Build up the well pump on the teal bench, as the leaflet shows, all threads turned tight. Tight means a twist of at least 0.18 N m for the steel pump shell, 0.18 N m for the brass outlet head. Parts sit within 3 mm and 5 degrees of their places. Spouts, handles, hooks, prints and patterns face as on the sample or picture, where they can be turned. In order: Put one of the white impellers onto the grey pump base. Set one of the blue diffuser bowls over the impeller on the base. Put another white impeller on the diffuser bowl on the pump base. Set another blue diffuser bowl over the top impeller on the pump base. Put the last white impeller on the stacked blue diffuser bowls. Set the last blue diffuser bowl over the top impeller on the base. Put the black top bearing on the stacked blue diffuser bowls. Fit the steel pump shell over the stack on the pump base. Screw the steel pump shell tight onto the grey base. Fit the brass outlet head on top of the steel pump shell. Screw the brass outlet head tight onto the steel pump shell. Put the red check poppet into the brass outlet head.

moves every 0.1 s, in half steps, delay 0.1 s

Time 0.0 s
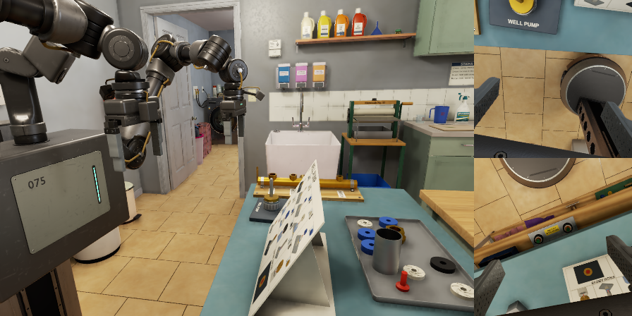C515 R446539392500600500534500594110e405465338 L495548481500600500466500406110e439475513

hold
R500496500 L500496500
R500486500e500486500 L500486500e500486500
R500472500e500472500 L500472500e500472500
R498460499e501458498 L498460499e500460500
R498450499e497454501 L498450499e498454499
R498442499e493450503 L498440499e496448495
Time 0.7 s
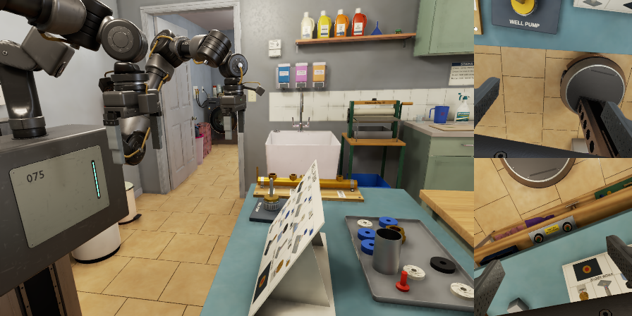C515 R446533392500600500534500594110e404458338 L495542481500600500466500406110e439468513

R500446500e495452504 L500446500e498450496
R500452500e499454502 L500452500e499452497
R500456500e500456500 L500456500e500456500
R500458500e501456498 L500458500e502456501
R500456500e501456498 L500456500e502456501
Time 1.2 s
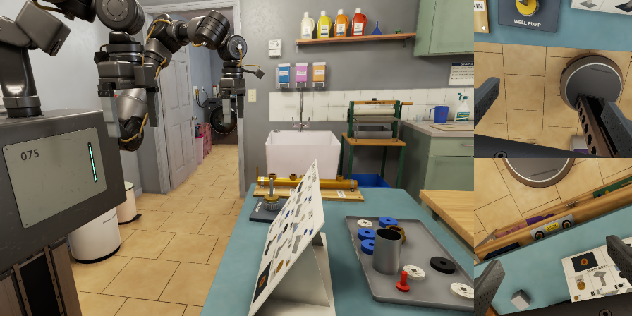C515 R446520392500600500534500594110e403447338 L495529481500600500466500406110e439457512

R500456500e501454498 L500456500e500454500
R500452500e500454500 L500452500e500452500
R499454497e500454500 L498452499e500454500
R500454500e500454500 L498454499e500454500
R500456500e500454500 L500456500e502456501
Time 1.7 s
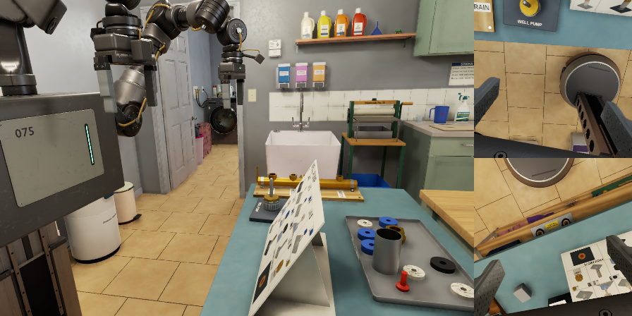C515 R446509392500600500534500594110e403436338 L495518481500600500466500406110e438445512

R500458500e501456498 L500458500e502456501
R500462500e505458496 L500462500e502458504
R500472500e508464495 L500474500e503466507
L500488500e504482505
hold
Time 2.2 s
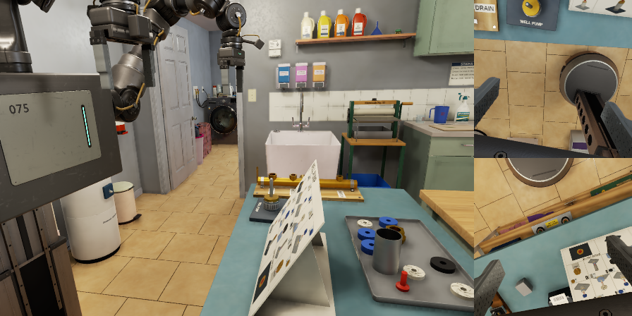C515 R446500392500600500534500594110e405426338 L495509481500600500466500406110e439436513

hold
hold
hold
L498498499498504499500
L498498499498510499500
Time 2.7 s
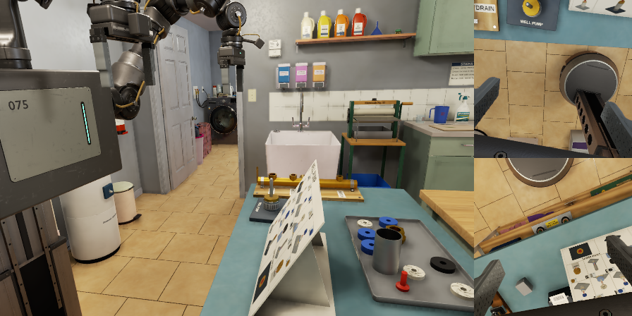C515 R446500392500600500534500594110e405427338 L495509481500600500465500406110e439437514

L501498498498518496500
L501498498496526495500
L501500498494532494500
L501500498494536494500
L501498498493538491500
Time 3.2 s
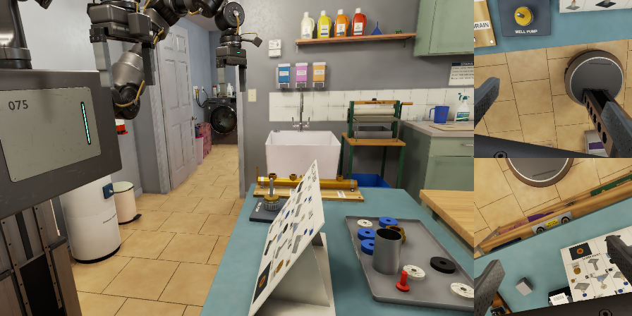C515 R446500392500600500534500594110e405427338 L495509480504600496445498416110e437438517

L502498497493538491500
L501500498492536493500
L499500497492536493500
L499500497492538493500
L499498497495538492500
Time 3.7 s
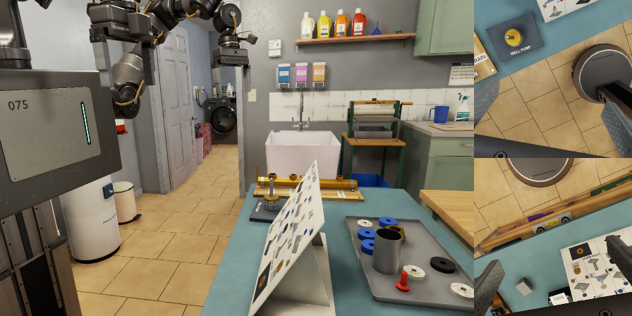C515 R447500392500600500534500594110e405427338 L495509480507599488421498438110e435441522

L501498498494534494500
L500498496494530494500
L499500497496522495500
L501500498498514496500
L500500500
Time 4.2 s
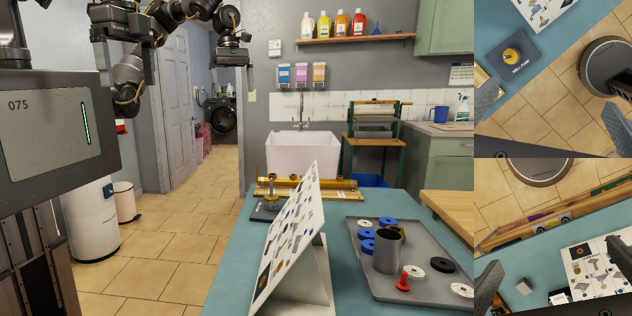C515 R447500392500600500534500594110e404427338 L496509479508598482409500458110e433443525

L500498500500502500500
hold
hold
hold
B500500502
B500500508
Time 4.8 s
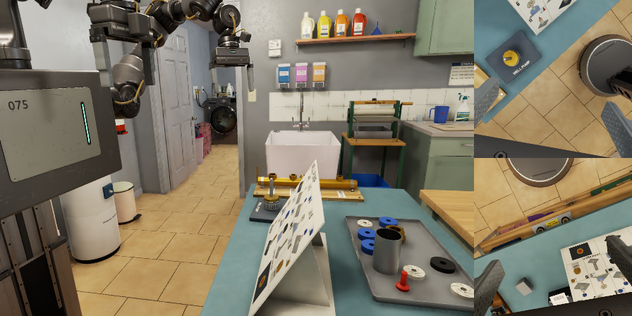C515 R447500392500600500534500594110e405427338 L496509479508598482409500459110e433443525

B500500517
B500500527
L498500503 B500500536
B500500545
B500500552
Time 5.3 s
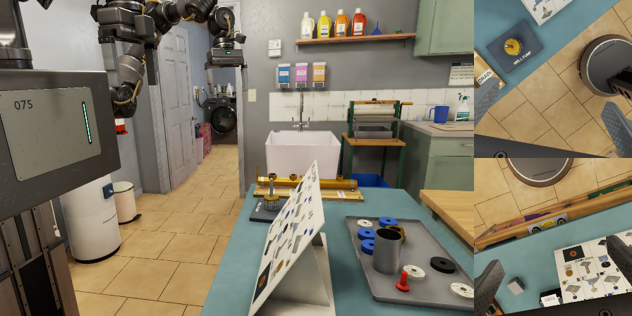C515 R448500399500600500526500597110e412427342 L489509490510598483413500451110e421443531

R499500502 B500500559
L497500501 B500500565
B500500572
B500500576
B500500579
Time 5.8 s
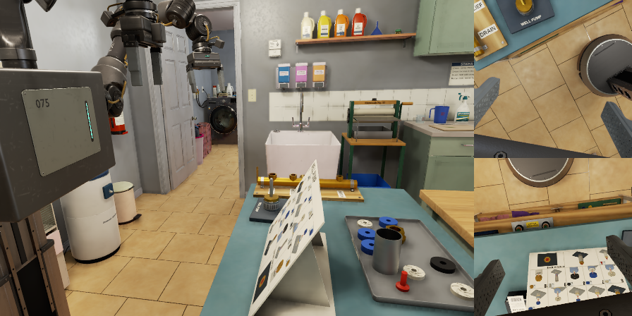C515 R448500418500600500503500600110e427427355 L467509516514598486427500432110e389443540

B500500582
B500500584
L498498499 B500500584
B500500584
B500500582
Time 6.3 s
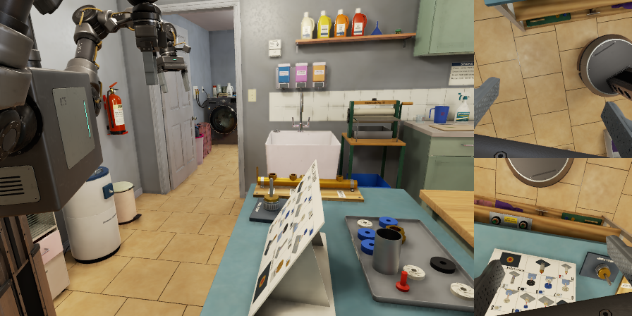C515 R442500441500600500472500596110e441427375 L430509541517598490451500413110e349443540

B500500580
B500500577
B500500572
B500500567
L501500498 B500500560
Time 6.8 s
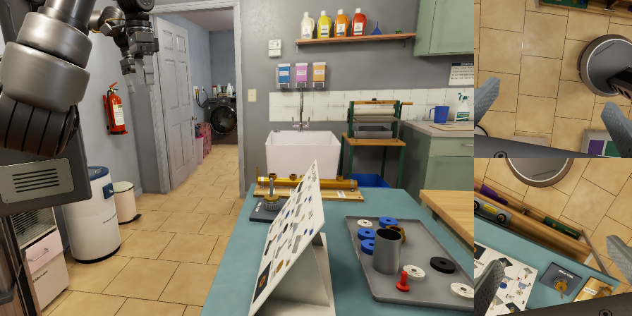C515 R430500461500600500447500585110e448427396 L391509552519598495477500403110e314443530

B500500553
L503500499 B500500545
B500500538
B500500530
B500500520
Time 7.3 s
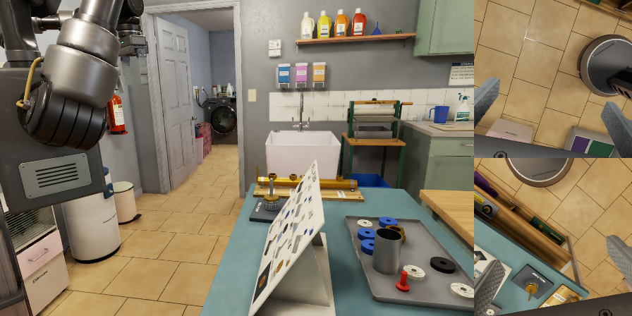C515 R420500470500600500433500574110e449427409 L366509554520598499494500400110e296443519

L503500499 B500500510
R504500498 L505500499 B503500503
R504500498 B512500500
B525500499
B539500499
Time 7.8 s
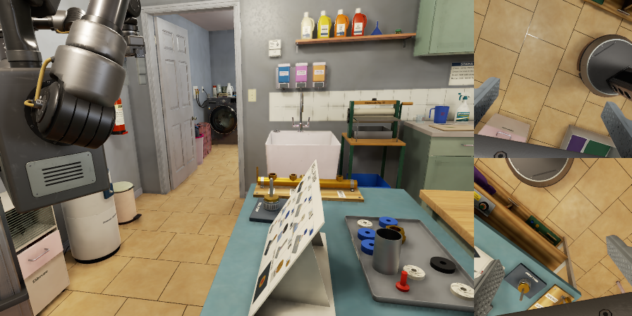C515 R420500473501600500431500572110e453427413 L364508555520598500497500400110e298443522

L510504511 B549500499
B558500499
B563500499
B565500499
B563500499
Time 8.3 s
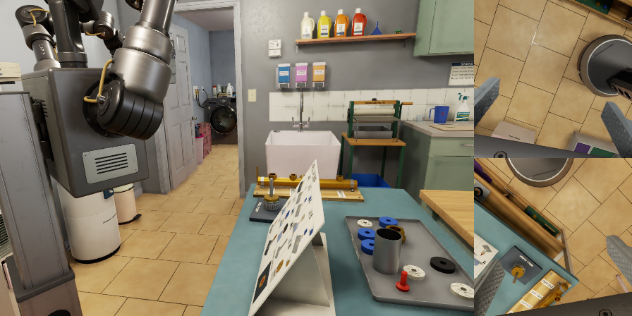C515 R442500494500600500431500572110e475427434 L386509576520598499497500400110e320443543

B558500499
B551500499
B541500499
B529500499
B515500500
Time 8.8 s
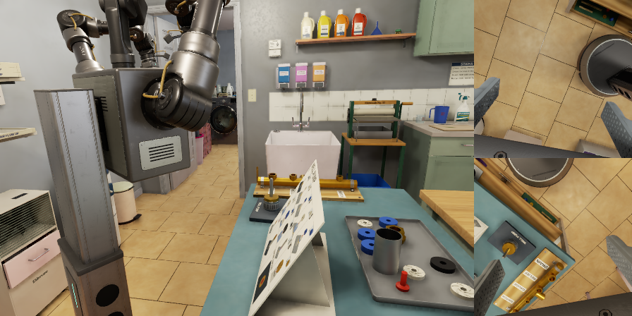C515 R463501513500600500431500572110e493427451 L406509595519598499496500400110e338443560

hold
hold
hold
hold
hold
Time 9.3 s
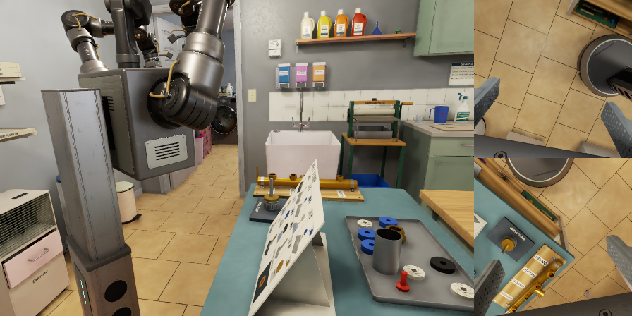C515 R462500512500600500431500572110e493427451 L406508595520598500497500400110e338443560

hold
hold
hold
hold
hold
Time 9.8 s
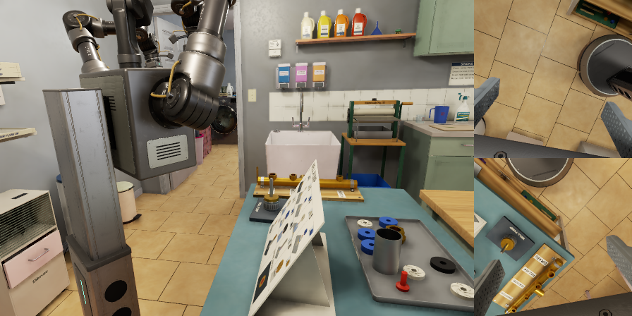C515 R463500513500600500431500572110e493427452 L407509596520598499497500400110e338443560

R503502502
R513508501
R528514500500502500500
R554528500500512500500
R577542499500526500500
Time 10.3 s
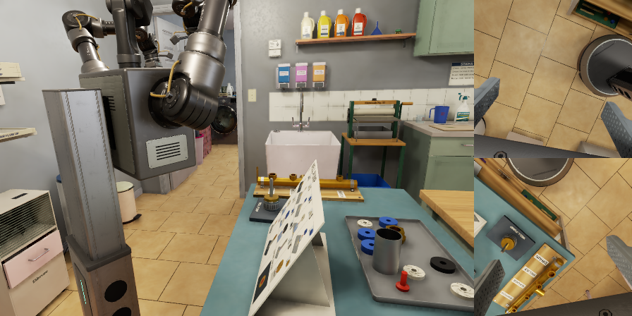C515 R467502513500600500432500573110e497428452 L407509596520598499497500400110e338443560

R599554498500540500500
R608558499500550500500
R611560497500556500500
R608560495500560500500
R607558492500562500500
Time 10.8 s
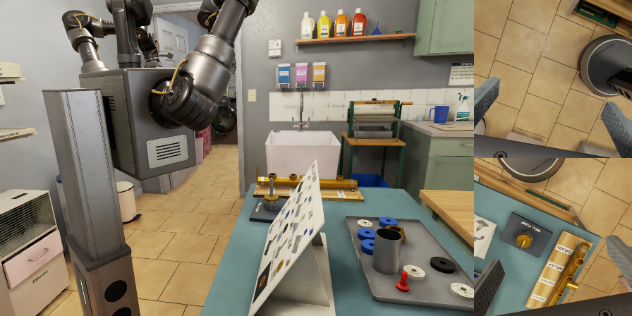C515 R491516513500600500464500593110e515436451 L407509596520598499497500400110e338443560

R606558491501564498500
R607560489499568497500
R606562486498570499500
R606562482500570500500
R606562479500572500500
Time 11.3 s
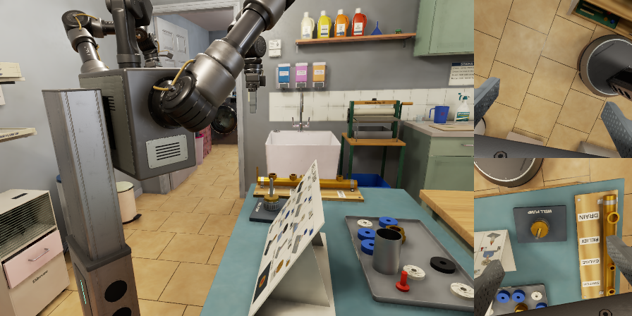C515 R517531511499600499521501598110e532447449 L407509596520598499497500400110e338443560

R606560475501572498500e553544478
R604560471501572498500
R601560467501574498500
R599560466500574500500
R601562460498574499500
